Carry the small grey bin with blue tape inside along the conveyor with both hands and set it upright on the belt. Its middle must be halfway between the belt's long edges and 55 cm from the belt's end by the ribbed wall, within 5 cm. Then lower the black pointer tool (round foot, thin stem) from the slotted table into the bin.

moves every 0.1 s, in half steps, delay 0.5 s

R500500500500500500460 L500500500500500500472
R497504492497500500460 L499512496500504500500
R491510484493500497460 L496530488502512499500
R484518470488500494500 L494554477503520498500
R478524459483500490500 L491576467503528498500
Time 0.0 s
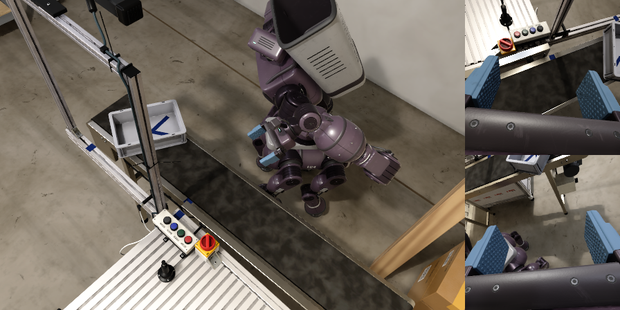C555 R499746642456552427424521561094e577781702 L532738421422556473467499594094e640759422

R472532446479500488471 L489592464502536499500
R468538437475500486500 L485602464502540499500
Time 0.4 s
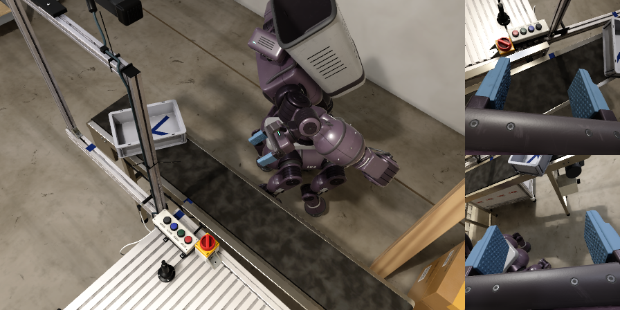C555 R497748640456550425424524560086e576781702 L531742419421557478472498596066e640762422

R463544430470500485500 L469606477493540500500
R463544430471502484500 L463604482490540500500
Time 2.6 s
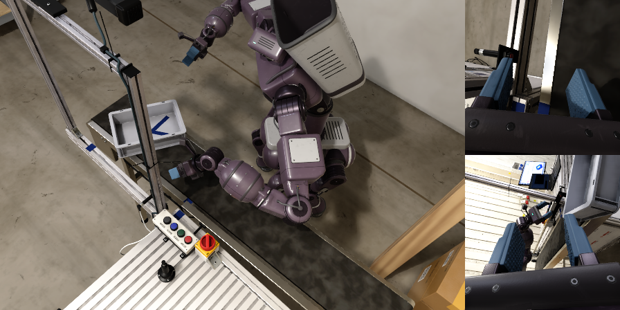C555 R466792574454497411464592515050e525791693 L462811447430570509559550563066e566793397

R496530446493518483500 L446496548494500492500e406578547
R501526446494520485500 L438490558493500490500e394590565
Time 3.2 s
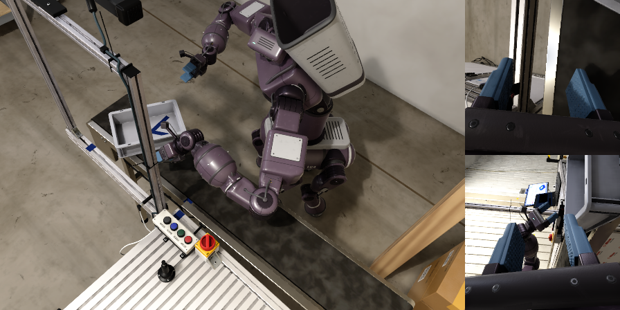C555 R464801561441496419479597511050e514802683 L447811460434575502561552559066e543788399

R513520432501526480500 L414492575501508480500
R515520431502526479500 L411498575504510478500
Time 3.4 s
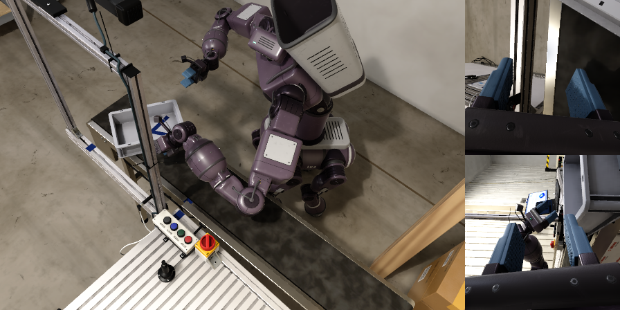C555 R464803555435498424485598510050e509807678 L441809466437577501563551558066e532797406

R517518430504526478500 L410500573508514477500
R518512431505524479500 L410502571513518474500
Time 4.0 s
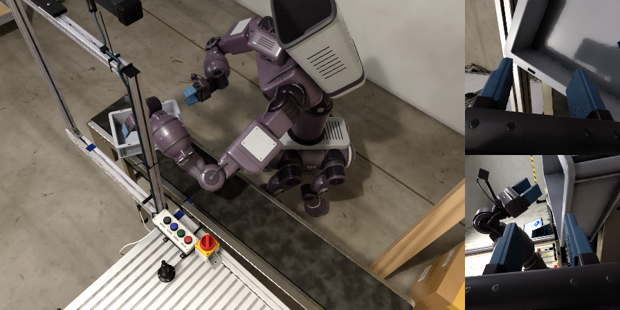C555 R467810534419513443508599511050e498829646 L415808489454588503576538552066e498799431

R515506452507516485500 L452514526522518482500
R511504463504512488500 L467514516518512487500
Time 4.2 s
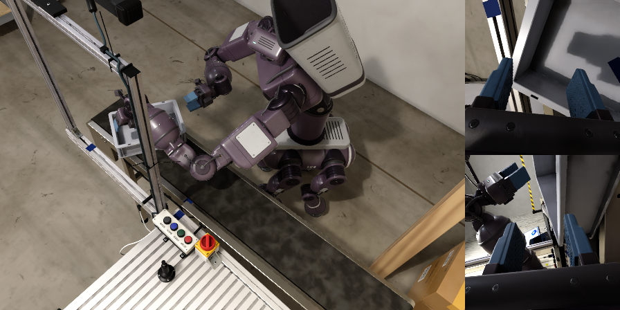C555 R469811527415520450516598511050e497834633 L406808496463592510583529548066e490797440

R506502477503508493500 L480510507514508492500
R502500489 L490506502
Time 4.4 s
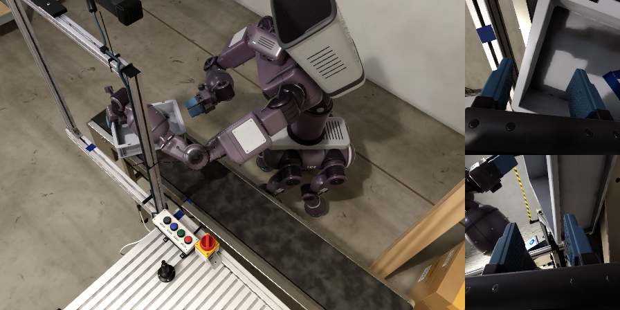C555 R471813518413529461526596512050e498839613 L396810502475595521590514542066e481793455

hold
hold
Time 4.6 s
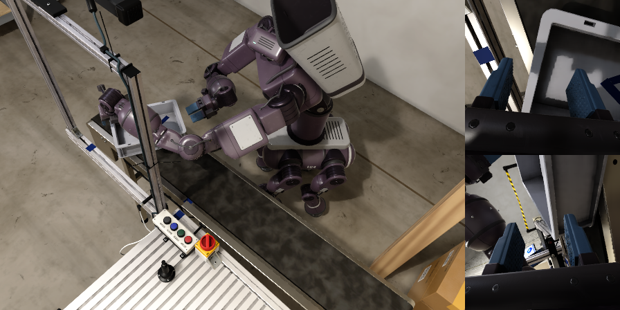C555 R473813514412533465531594512050e498839607 L392811505482594528593507537066e479791459

hold
hold
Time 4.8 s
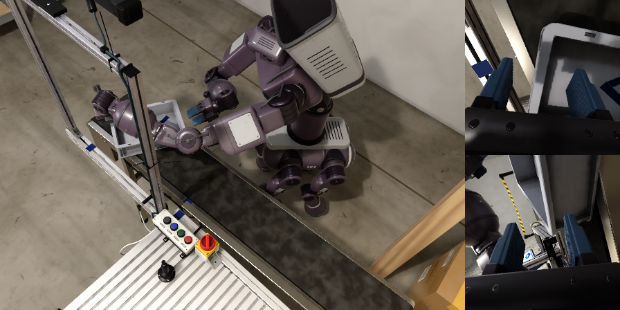C555 R474814511412537469535593512050e499840600 L389812506487593534594501534066e476788465

hold
R497504500 L500508500
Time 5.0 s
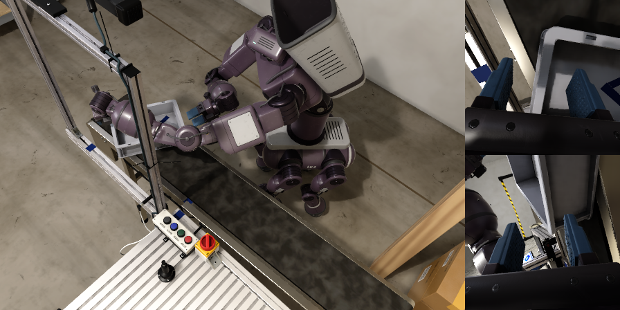C555 R474814510412537470535593512050e499839598 L388812507488593536595500532066e475787467

R493508497 L500518503
R489512495 L500532507
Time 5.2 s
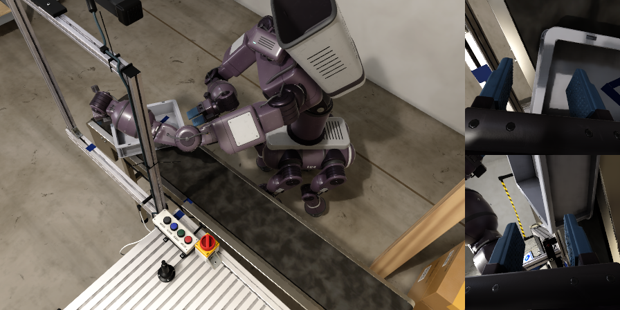C555 R474814510412537470535593512050e499839598 L388812507488593536595500532066e475787466

R485512493 L501540509
R484514494e493496505 L501544509
R484514494 L500544507
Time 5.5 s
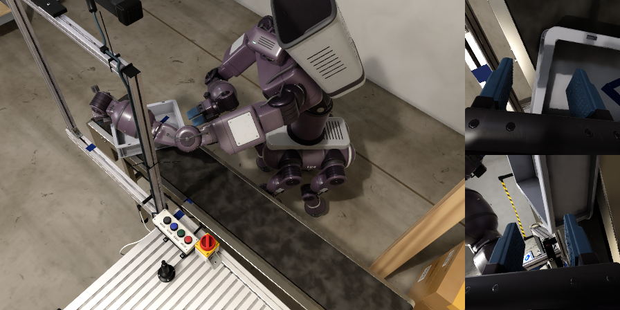C555 R474814510412537470535593512050e499840598 L388812507488593536595500533066e475787466

R487512495 L500534507
R489510495 L501524504500500500460
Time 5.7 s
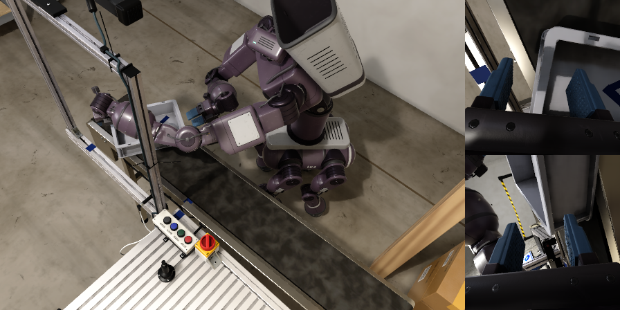C555 R473815510412537470535593512050e499840598 L388815507488593536595500533066e475788467

R492508496 L500514503500500500460
R494506499 L500512503500500500460
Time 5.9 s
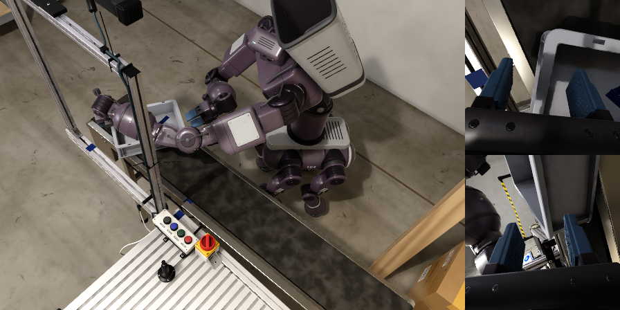C555 R472816509412537470535593512050e499840598 L388819508488593536595500533066e476790467

hold
L500500500500500500460
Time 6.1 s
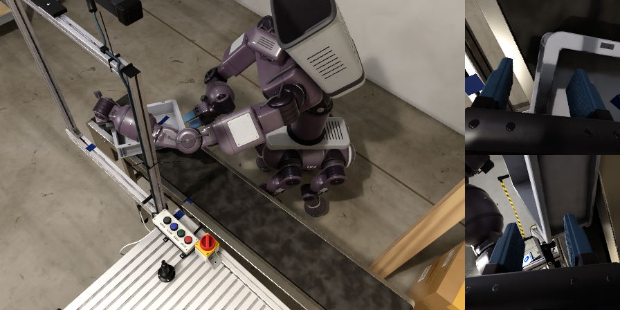C555 R470818508412537470535593512050e498839599 L388823509488593536595500532066e476792468

L500498500500500500460
L500500500500500500465
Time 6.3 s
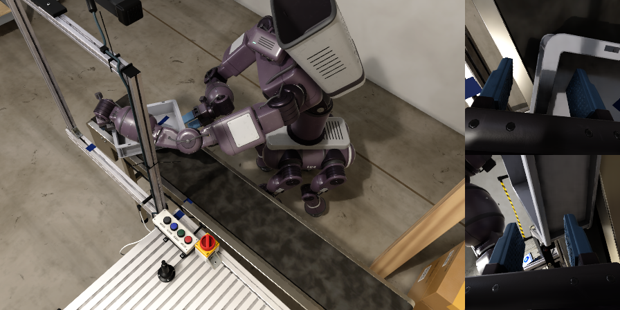C555 R469818508412537470535593512050e498839599 L388825509488593536595500532066e476793468

hold
hold
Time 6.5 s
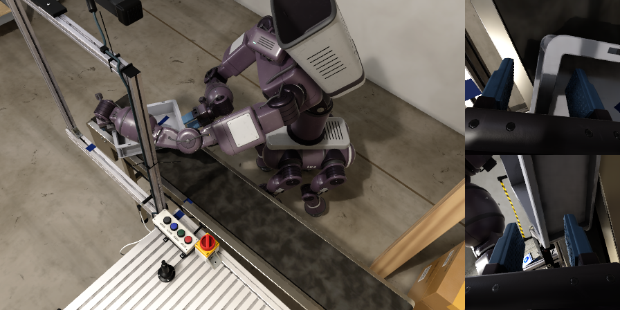C555 R468819508412537470535593512050e499839599 L388826509488593536595500532049e476794468

hold
hold
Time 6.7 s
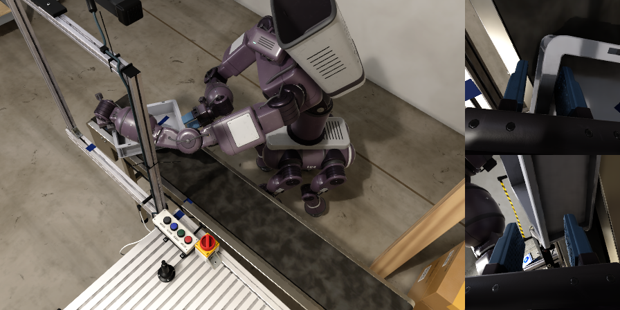C555 R468819508412537470535593512050e499839599 L388826509488593536595500533028e476794468

hold
R496502498
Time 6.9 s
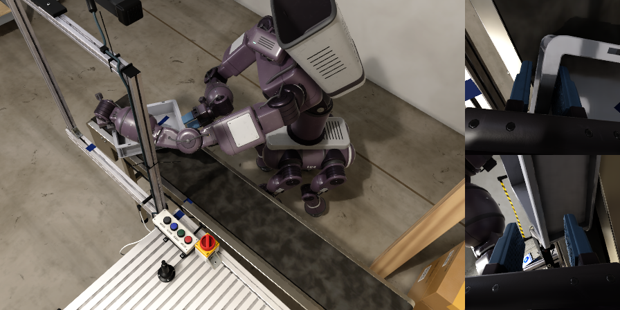C555 R468819508412537470535593512050e499839599 L388826509488593536595500532016e476794468

R490504497
R484504494
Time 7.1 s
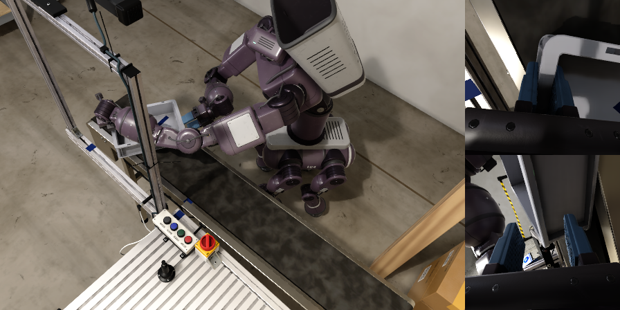C555 R468819508412537470535593512050e499839599 L388826509488593536595500533014e476794468

R482506495499500498496
R487504495
R490504497
hold
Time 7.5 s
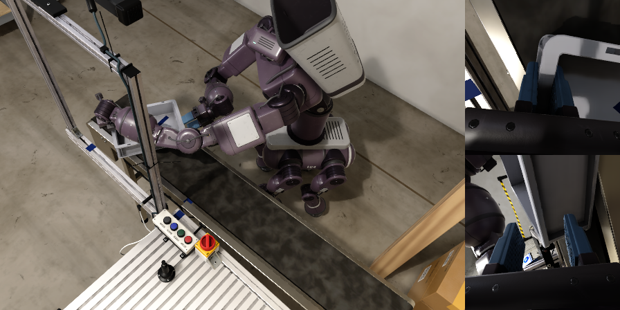C555 R468819508412537470535593512050e498839599 L388826509488593536595500533014e476794468

R499502498500500500496
R500500500500500500496
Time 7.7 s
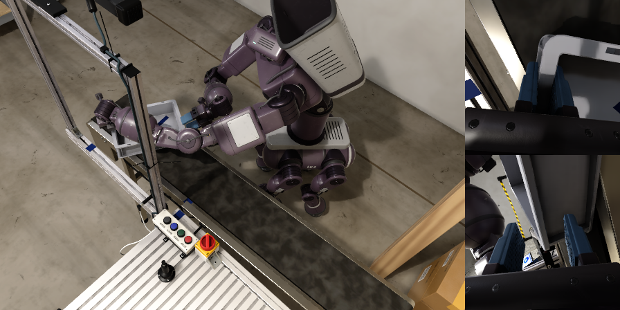C555 R466820507412537470535593512050e498839599 L388826509488593536595500533014e476794468

R500500500500500500496
R500500500500500500496
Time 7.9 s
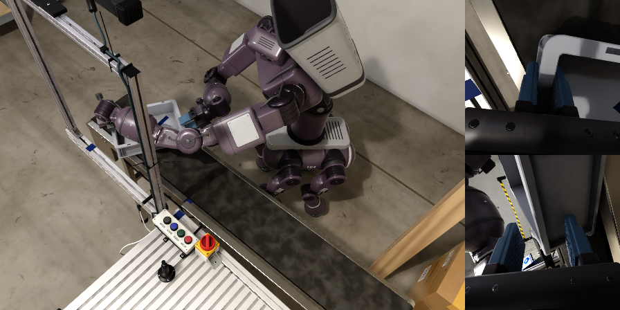C555 R465820507412538470536593512050e498839599 L388826509488593536595500533014e476794468

R500500500500500500496
R500500500500500500496
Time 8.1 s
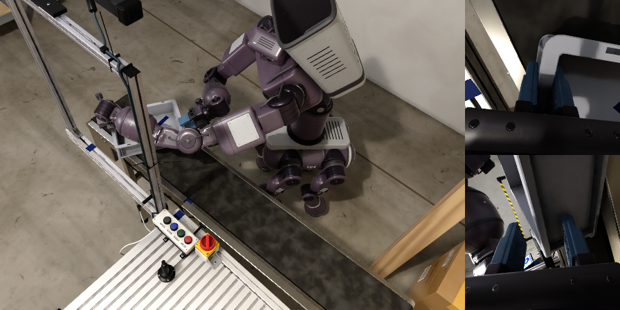C555 R464820506412538470536593512043e498839599 L388826509488593536595500533014e476794468

R500500500500500500496
R500500500500500500496
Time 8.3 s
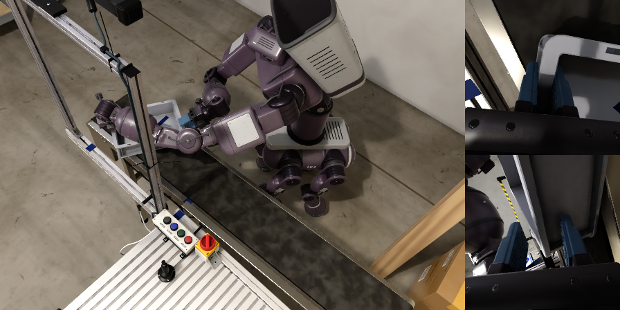C555 R465820506412538470536593512042e498839599 L388826509488593536595500533014e476794468

R500500500500500500496
R500500500500500500496
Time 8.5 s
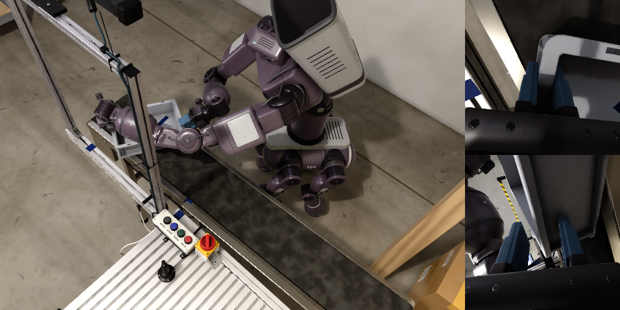C555 R464820506412538470536593512038e498839599 L388826509488593536595500533014e476794468

R500500500500500500496
R500500500500500500496
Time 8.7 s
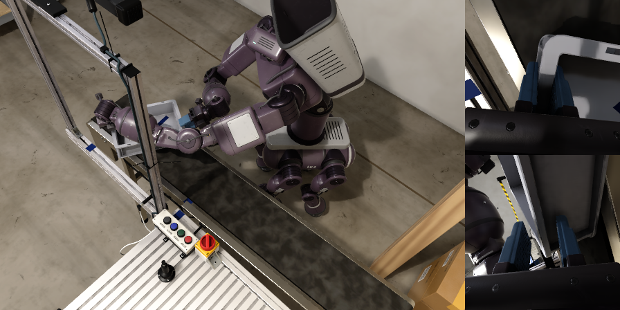C555 R464820506412538470536593512034e498839599 L388826509488593536595500533014e476794468

R500500500500500500496
R500500500500500500496
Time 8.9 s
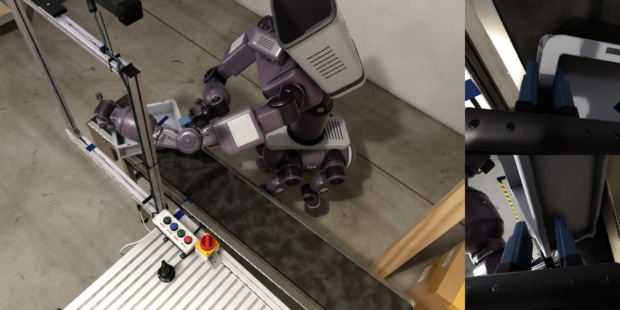C555 R465820506412538470536593512030e498839599 L388826509488593536595500533014e476794468

R500500500500500500496
R500500500500500500496
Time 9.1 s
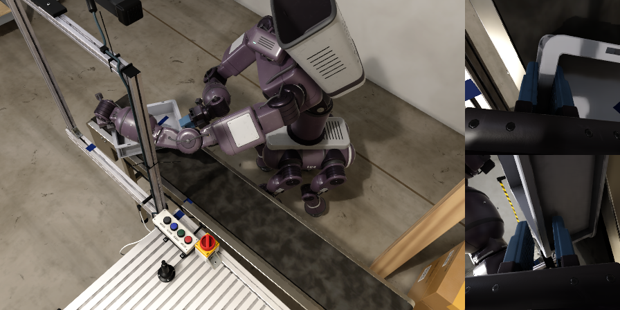C555 R464820506412538470536593512026e498839599 L388826509488593536595500533014e476794468

R500500500500500500496
R500500500500500500496
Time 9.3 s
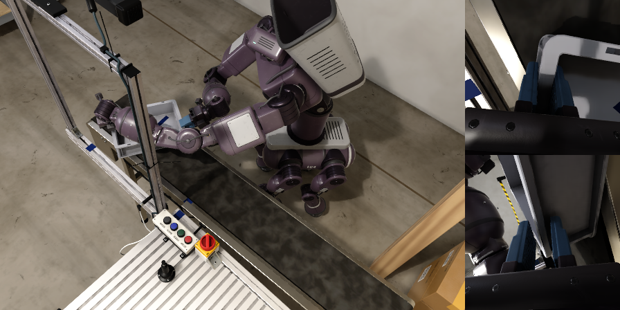C555 R464820506412538470536593512022e498839599 L388826509488593536595500533014e476794468

hold
hold
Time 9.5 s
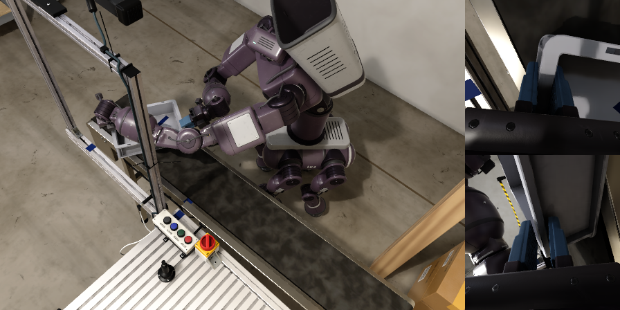C555 R464820506412538470536593512015e498839599 L388826509488593536595500533014e476794468

R500500500500500500497
hold
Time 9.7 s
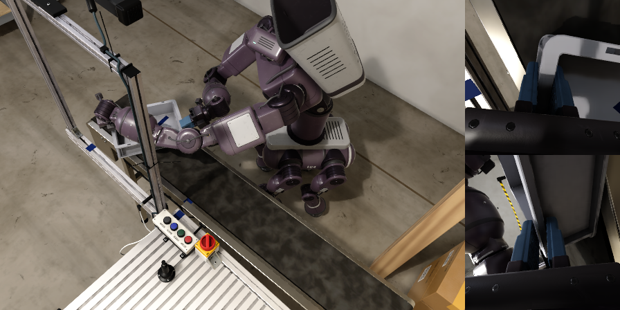C555 R464820506412538470536593512014e498839599 L388826509488593536595500533014e476794468

hold
R500494500500500500494 L500494500
R500488500500500500494 L500486500
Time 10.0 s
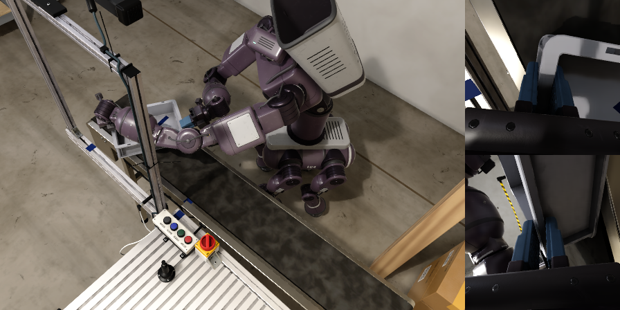C555 R464820506412537470535593512012e498839599 L388826509488593536595500533014e476794468

R500474500499500498494 L500472500
R503466500 L502462499
R507456503500498497500 L504454492500498500500e500490493
R509456506500494497500 L508452487500494500500
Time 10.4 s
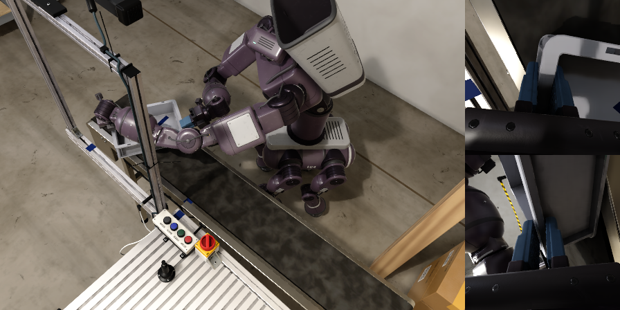C555 R464820506412537470535593512012e498839599 L388826509488593536595500533014e476794468

R513466508500490497500 L512464482500490500500
R514480510500490497500 L513478481500490503500
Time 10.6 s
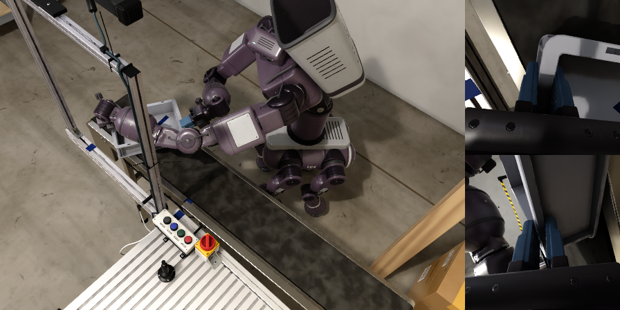C555 R464819506412537470535593512012e497838598 L388825509488593536595500533014e476793468

R511492505 L508492487
L503496493
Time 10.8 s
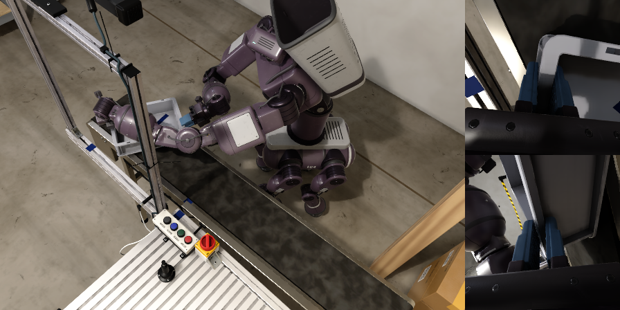C555 R465815506412537470535593512012e496837597 L388821509488593535594500533014e476791468

hold
L500498500
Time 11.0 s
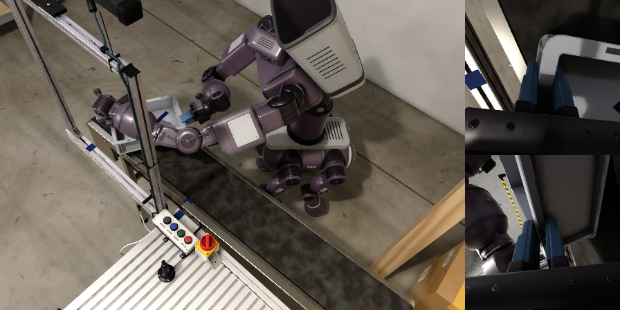C555 R465811507413537468535593513012e495836597 L389817508488593535594499535014e476791467

hold
hold
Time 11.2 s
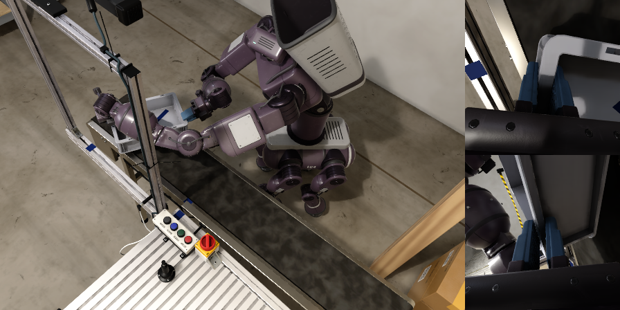C555 R467809508414537464534593514012e494836598 L391814506486593535592500539014e477792463

Re520516493
Re535528487
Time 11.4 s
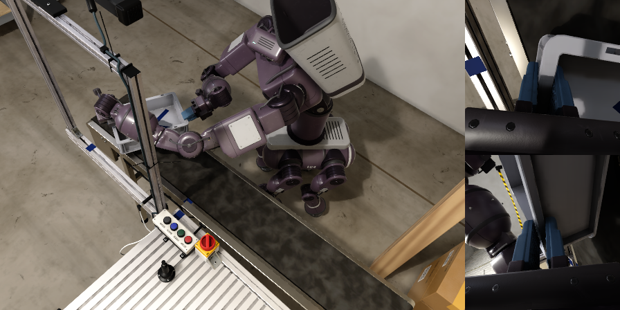C555 R467808508414537464534593515012e494836598 L391814506486593535592500539014e477792463

R501502502500500497500e543534484 L502498499
R509500506500494497500e534528493 L506496488500494500500
R515498511500488497500e526524509 L517494476500488500500
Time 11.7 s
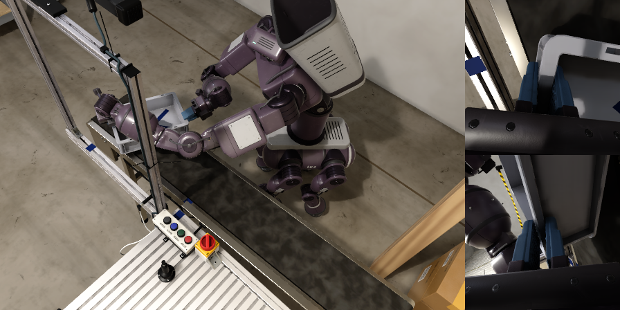C555 R467808508414537464534593514012e494836598 L391814506486593535592499539014e477792463

R527496518500478497500 L532492455500478500500
R536496524500472497500 L546494443500472500500
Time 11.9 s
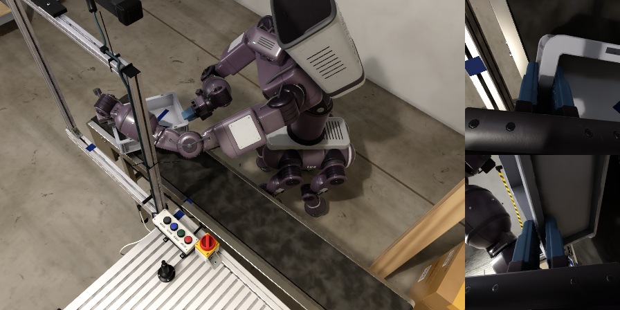C555 R467808508414537464534593514012e496836598 L391814506486593535592500539014e477792463

R540500526500466497500 L558498433500466500500
R540500528500464497500 L564500428500464500500
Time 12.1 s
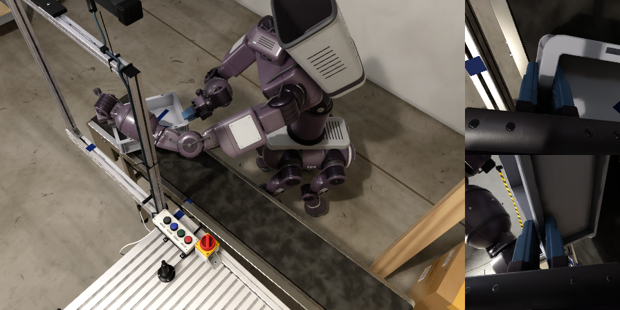C555 R467808508415537463534593515012e501841596 L391814505485593535592500539014e478792462

R538500527502462499500 L569500424500462500500
R536500526502464499500 L573498427498462501500e568526420
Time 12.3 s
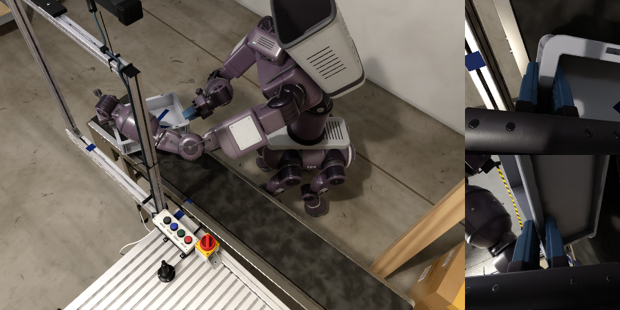C555 R468808509416537460533593516012e502842597 L392814503484593534590500543014e479793460

R533500526502464499500 L577498426498462501500e572522425
R531500523502464499500 L582500425500460500500
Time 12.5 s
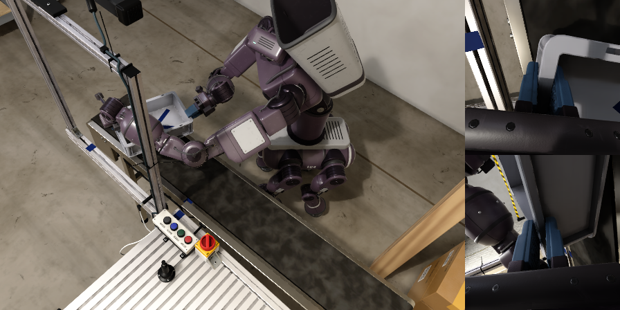C555 R472808511421537452532593519012e503843602 L397813498480593532585500552014e483796453

R527500520502464499500 L586498425500462500500
R525500514502464499500 L590500427499462498500
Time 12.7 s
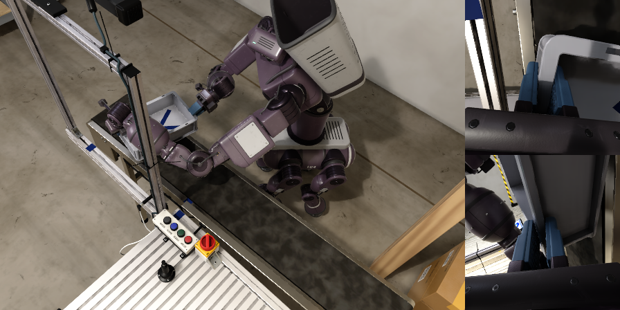C555 R476808514428537441529593523012e503843610 L403814491476593529578500563014e489799444

R524500510503466498500 L591498428497462500500
R523500506503468498500 L593498430497464500500
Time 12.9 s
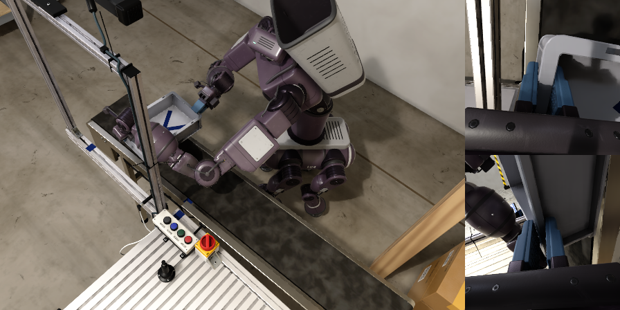C555 R480808517440537429524593528012e502841621 L412813482471592525566500575014e499803432

R522500497502470499500 L594498429497466500500e595492440
R523500491502472499500 L594500429499468498500e599492445
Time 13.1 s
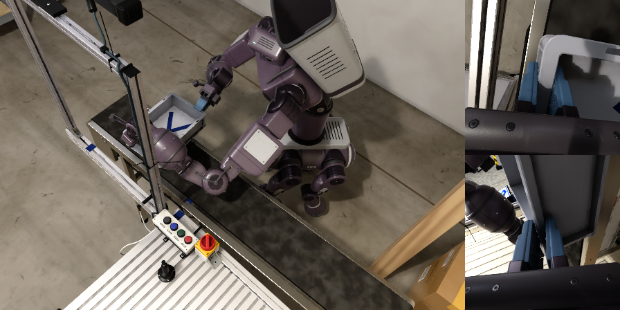C555 R482808518447537423521593530012e501840625 L419814477469592522558500582014e503804428

R526500482504474499500 L594500429499470498500e603488452
R529500475504476499500 L595498426497472500500e607486457
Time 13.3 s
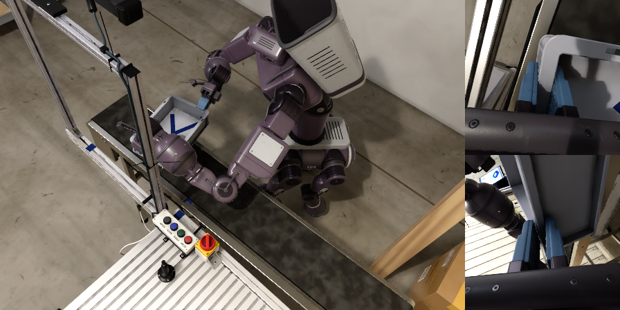C555 R485808520459536416516593532011e499836632 L428814470466592518546499589014e512805421

R534500469503478500500 L596496428497476500500
R538504464503480500500 L595502426497478500500
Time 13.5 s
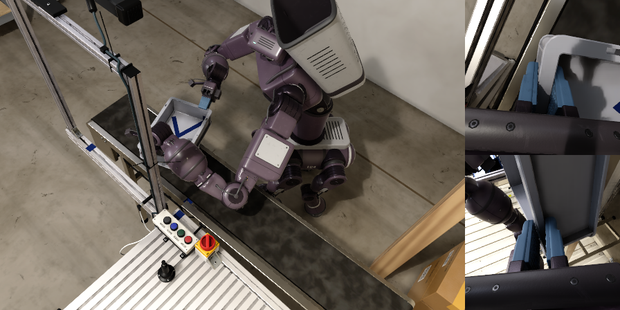C555 R487808520470537412512593534011e497832637 L437813463464592513534499594014e521804414

R540502460504484499500 L593502427497480500500
R546500458504484499500 L596498428497480500500
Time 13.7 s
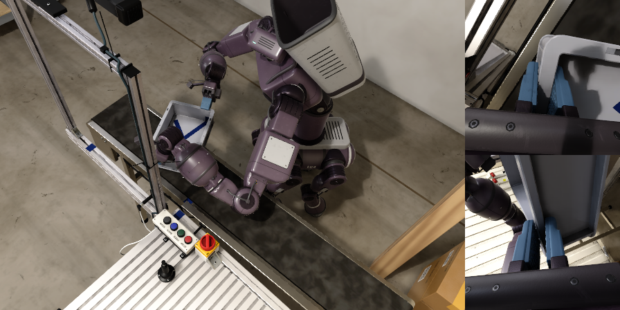C555 R489808519480536409508593535011e494829639 L447814457463592509523499597014e531804409

R547500455503484500500 L596498428497482500500e609530509
R545502453503484500500 L596500428497482500500
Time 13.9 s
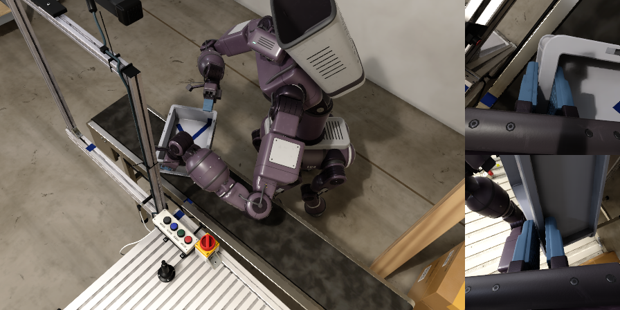C555 R492807516489536407505593536011e491826638 L456813450462592506513499599014e542803404

R549500451504486499500 L597502427499482498500
R548500449504486499500 L599500428499482498500e615502517
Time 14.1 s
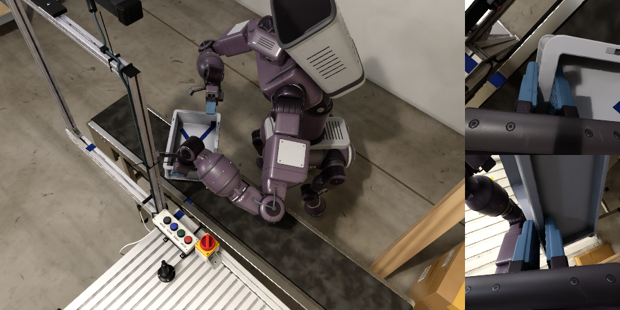C555 R496808512497536407502593536011e489825635 L465814443462592503505499600014e553803402

R546502448503486500500 L596500428496482498500e619486516
R545502446503486500500 L596500428496482498500e610490525
